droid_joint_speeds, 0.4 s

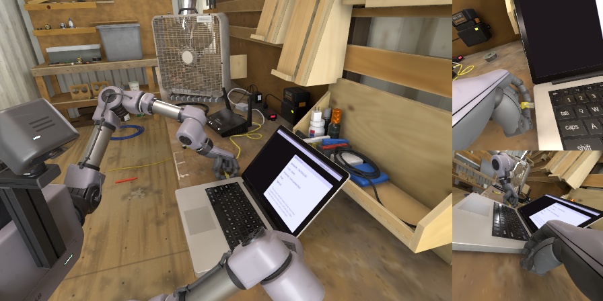R joints 83 -12 49 59 -107 -38, 632 33 23, -16 34 -93, 12 94 33, 5, tips 15 37 124, 21 57 125, 5 57 126, -12 58 122, -31 59 110. L joints -4 134 104 -73 45 -109, 497 396 5, 17 -24 -96, -75 -66 4, 2, tips 11 -34 108, 22 -56 111, 5 -45 63, -12 -43 55, -28 -40 51. Torso joints 171. Base. Camera 614 -412 541, -13 88 -46, 99 13 -4

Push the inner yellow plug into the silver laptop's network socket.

[0.00, 0.00, 0.00, 0.00, 0.00, 0.00, 0.95, 0.000, 0.000, 0.000, 0.000, 0.000, 0.000, 0.000, 0.000, 0.000, 0.000, 0.000, 0.000, 0.000, 0.000, 0.000, 0.04, -0.14, 0.00, 0.02, -0.03, -0.01, 1.00, 0.000, 0.000, 0.000, 0.000, 0.000, 0.000, 0.000, 0.000, 0.000, 0.000, 0.000, 0.000, 0.000, 0.000, 0.000, 0.000, 0.000, 0.000, 0.000]
